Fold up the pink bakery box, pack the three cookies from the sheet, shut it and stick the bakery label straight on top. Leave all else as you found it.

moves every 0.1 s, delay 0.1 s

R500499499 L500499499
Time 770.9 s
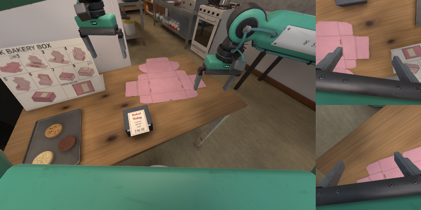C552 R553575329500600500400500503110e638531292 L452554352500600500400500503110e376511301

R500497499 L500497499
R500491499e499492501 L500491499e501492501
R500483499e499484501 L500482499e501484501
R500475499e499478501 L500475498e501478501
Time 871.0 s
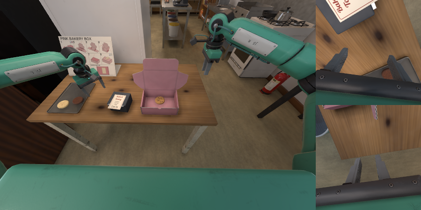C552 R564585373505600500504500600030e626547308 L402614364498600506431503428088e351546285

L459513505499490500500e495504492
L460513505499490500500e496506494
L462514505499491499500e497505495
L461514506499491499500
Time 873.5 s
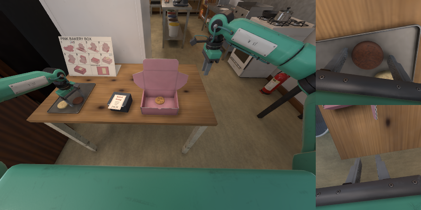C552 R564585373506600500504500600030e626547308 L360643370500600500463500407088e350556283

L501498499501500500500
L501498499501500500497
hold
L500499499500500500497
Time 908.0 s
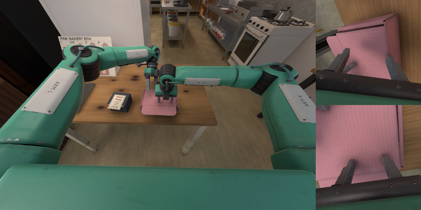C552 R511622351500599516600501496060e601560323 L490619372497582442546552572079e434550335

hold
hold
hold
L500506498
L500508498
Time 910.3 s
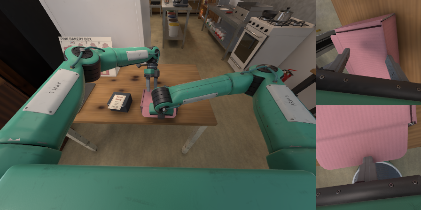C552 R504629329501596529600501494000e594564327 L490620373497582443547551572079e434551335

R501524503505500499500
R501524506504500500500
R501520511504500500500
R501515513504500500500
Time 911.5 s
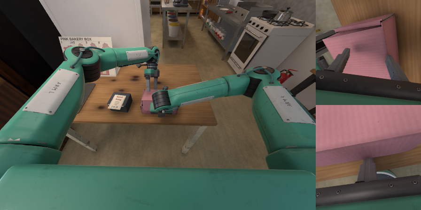C552 R505631339502594534600500494000e595563326 L490620374498583444546551573079e434551335

R500481509490500501500
R501486513492500501500
R501491516 L499507495499500501500
R501495517500500500500 L499508495501500501500
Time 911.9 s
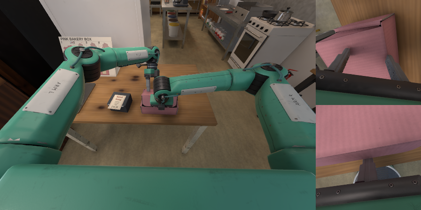C552 R505625342501598522600500495000e597560326 L490620374498583444546551573079e434551335

R500497512503500500500 L499509494505501501500
R500497505503500500500 L499511494508500501500
R500497501503500500500 L499512494511500501500
R500499500503500500500 L499512495511500500500
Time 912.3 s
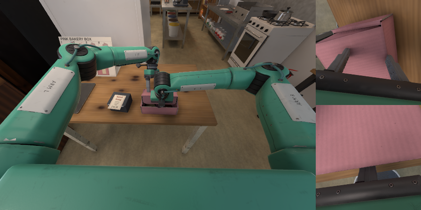C552 R506624346501597524600500495000e597560326 L490621373498588452546543577079e429547335

R500500500503500500500 L499512495509501500500
L499511496506500501500
L499510496503500501500
R500499501501500500500
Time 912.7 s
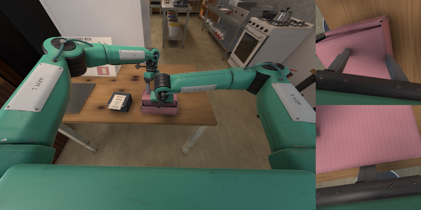C552 R506624346501596527600500495000e597560326 L490622373499594465547532583079e424543334

hold
hold
R500499498 L499509497501501501500
R500499495e501498500 L499511497505501501500
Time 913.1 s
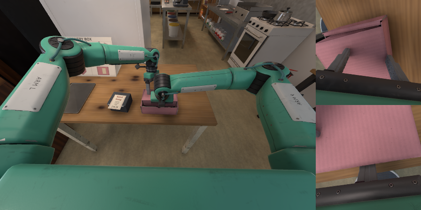C552 R506624345501596527600500495000e597560326 L490622373499594466547531583079e423543334

R500497488499500500500e501496500 L499512497509500501500
R500494483498500500500 L499513496511500501500
R503490483497500500500 L499513497512500501500
R509488486497500500510 L499513497512500501500
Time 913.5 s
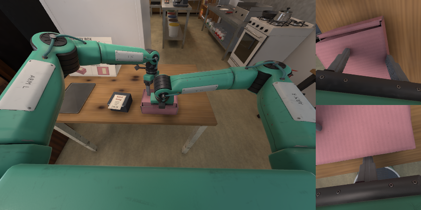C552 R506623340501597525600500495000e597558326 L491624372499598481547517587079e419538333

R517485491496500500509 L499512498511500501500
R524483496495500500511 L499511498509500501500
R528482499495500500500 L499511498508500501500
R528482500495500500513 L499510499507500501500
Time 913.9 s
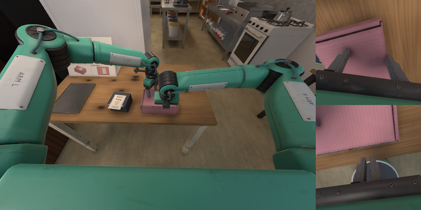C552 R513616337501598520600500495019e607555322 L491626372500600498547501588079e416534331

R524484500495500500500
R518487501496500500505 L498507499
R510493500 L498500499501500500500
L497492498e500492498
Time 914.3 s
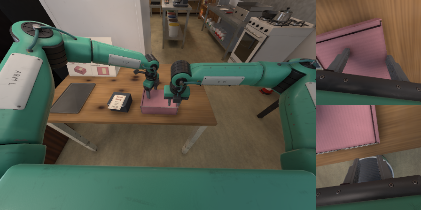C552 R522610337501599514600500495036e614553317 L490626372499600502547498588080e416533331

L492480493
L485471486501501499488
L475471478502500500500
L467473473502500500476
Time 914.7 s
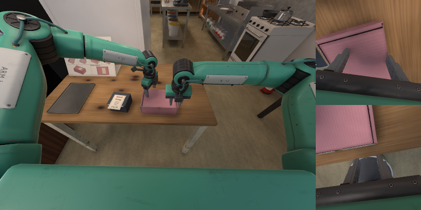C552 R523610336501599514600500495036e614552317 L486618368500600504547497588068e408525326

L463475471502500500500
L463476471502500500478
L469479474502500500500
L477484480
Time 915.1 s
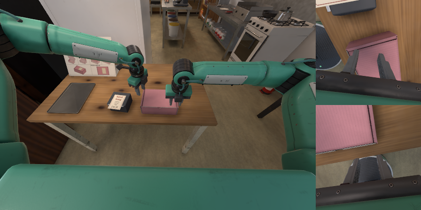C552 R523610337501599514600500495036e614553317 L471607357500600508547493588030e392518315

L487491489
hold
hold
hold
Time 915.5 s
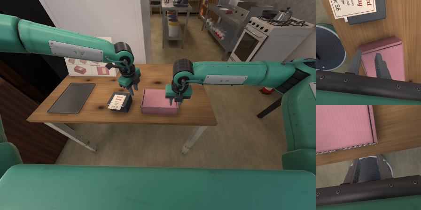C552 R523610337501599514600500495036e614553317 L467604353500600508547493588030e388517313

L500499498
hold
B496501500
B484505500
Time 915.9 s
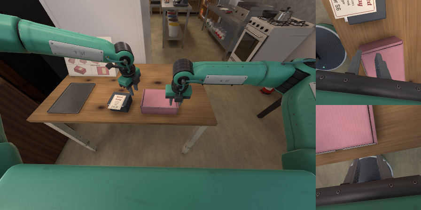C552 R523610337501599514600500495036e614553317 L467604353500600508547493588030e388517312

B469511500
L498497494501500500500 B458515500
B455515500
L499500499 B459514500
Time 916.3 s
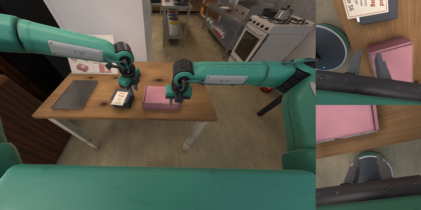C552 R523610336501599514600500495036e613552314 L467604352500600509547493588030e387516310

B473509500
hold
hold
hold
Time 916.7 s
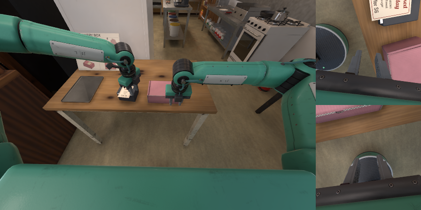C551 R523610338501599514600499495036e615553319 L467605354500600509547492588030e389517315

hold
hold
hold
hold
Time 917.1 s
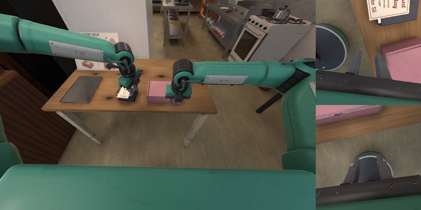C552 R523610337501599514600500495036e614553317 L467604353500600509547492588030e388516313

hold
hold
hold
hold
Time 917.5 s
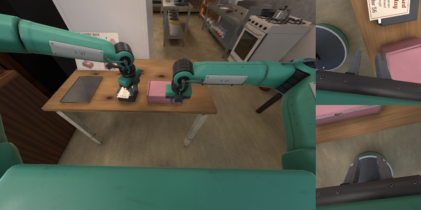C552 R523610337501599514600500495036e614553317 L467605353500600508547493588030e388517313

L501500499
L503503499500502497500
L506508498500504494500
L509513497500506490500e491515501
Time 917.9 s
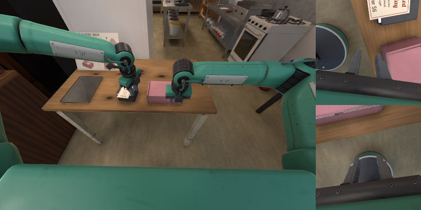C552 R523610337501599514600500495036e614553317 L468606353502600508549492587030e386519313

L512517496500508486500e487520500
L515519495501510482500e482526498
L517520495503511479500e478531496
L519519496505511476500e476534494
